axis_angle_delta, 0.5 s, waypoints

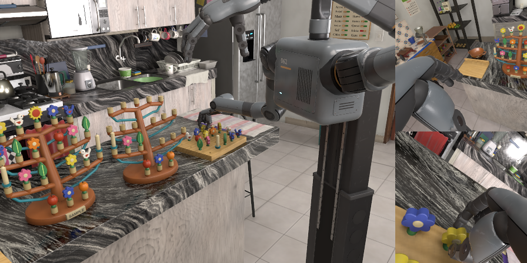R 136 -797 67, 12 -15 -98, 35 -92 18, 11, tips 17 27 124, 25 66 125, 6 43 75, -13 40 66. L 531 278 641, -3 -34 -94, -96 26 -7, 96, tips 17 13 122, 29 -106 123, 6 -107 125, -18 -107 121. Base. Camera 836 969 743, -33 -88 -35, -93 36 -3

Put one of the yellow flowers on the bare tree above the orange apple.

right position: 0.0 0.0 0.0; gripper: 0.0; thumb: 0.0 0.7 0.0; index: -0.1 -1.2 -0.1; middle: 0.0 0.0 0.0; ring: 0.0 0.0 -0.1
left position: 0.0 0.0 0.0
base: 0.0 0.0 0.0
